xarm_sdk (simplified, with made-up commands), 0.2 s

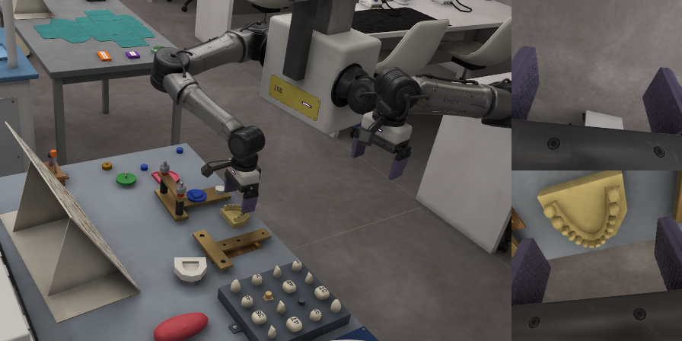R 391 128 66, 0 1 -100, -25 -97 0, 94. L 333 474 346, 0 0 -100, 0 -100 0, 94. Base. Camera 1318 1039 948, -63 -58 -52, -73 67 13
right.set_servo_cartesian([390.6, 128.0, 66.3, -179.7, 0.3, -14.4])
right.set_gripper_position(850)
left.set_servo_cartesian([332.9, 474.3, 346.1, -180.0, 0.0, 0.0])
left.set_gripper_position(850)
base.move(0.0, 0.0, 0.0)

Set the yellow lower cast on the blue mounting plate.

right.set_servo_cartesian([386.3, 136.4, 60.3, -179.7, 0.3, -10.4])
left.set_servo_cartesian([332.8, 474.0, 346.0, -180.0, 0.0, 0.0])
base.move(0.1, 0.2, 0.0)
